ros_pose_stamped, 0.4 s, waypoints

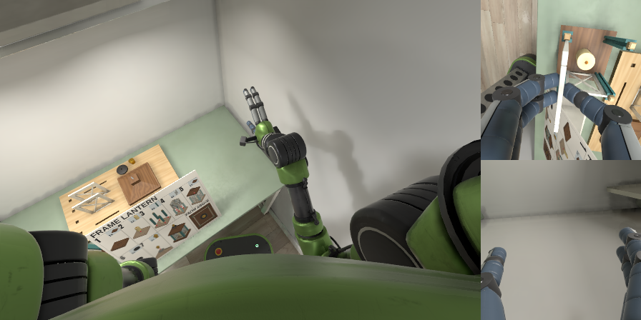R 528 -100 445, 96 25 -7, 7 2 100, 126, tips 0 -75 146, 12 74 147, -12 74 147. L 74 596 287, -6 -4 -100, 88 47 -7, 1, tips 0 9 145, 12 -8 146, -12 -9 146. Base. Head -8 64. Camera 92 -7 977, 43 -6 -90, -14 -99 0
right_pose: {position: {x: 0.5285, y: -0.1000, z: 0.4455}, orientation: {x: 0.447, y: 0.581, z: 0.539, w: 0.415}}
right_gripper: {position: 0.1261}
right_thumb: {thumb_x: 0.0000, thumb_y: -0.0749, thumb_z: 0.1456}
right_index: {index_x: 0.0115, index_y: 0.0737, index_z: 0.1467}
right_middle: {middle_x: -0.0115, middle_y: 0.0737, middle_z: 0.1467}
left_pose: {position: {x: 0.0741, y: 0.5961, z: 0.2865}, orientation: {x: -0.512, y: -0.858, z: 0.032, w: 0.018}}
left_gripper: {position: 0.0008}
left_thumb: {thumb_x: 0.0000, thumb_y: 0.0093, thumb_z: 0.1446}
left_index: {index_x: 0.0115, index_y: -0.0085, index_z: 0.1465}
left_middle: {middle_x: -0.0115, middle_y: -0.0088, middle_z: 0.1461}
base: {forward: 0.0000, left: 0.0000, turn_left: 0.000}
head: {pan: -0.138, tilt: 1.118}

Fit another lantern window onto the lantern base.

right_pose: {position: {x: 0.5286, y: -0.1001, z: 0.4454}, orientation: {x: 0.447, y: 0.581, z: 0.539, w: 0.415}}
right_thumb: {thumb_x: 0.0000, thumb_y: -0.0748, thumb_z: 0.1456}
right_index: {index_x: 0.0115, index_y: 0.0736, index_z: 0.1468}
right_middle: {middle_x: -0.0115, middle_y: 0.0736, middle_z: 0.1468}
left_pose: {position: {x: 0.0737, y: 0.5955, z: 0.2101}, orientation: {x: -0.512, y: -0.858, z: 0.028, w: 0.020}}
left_gripper: {position: 0.0000}
left_thumb: {thumb_x: 0.0000, thumb_y: -0.0018, thumb_z: 0.1391}
left_index: {index_x: 0.0115, index_y: 0.0024, index_z: 0.1415}
left_middle: {middle_x: -0.0115, middle_y: 0.0008, middle_z: 0.1419}
base: {forward: 0.0000, left: -0.0001, turn_left: 0.000}
head: {pan: -0.139, tilt: 1.115}
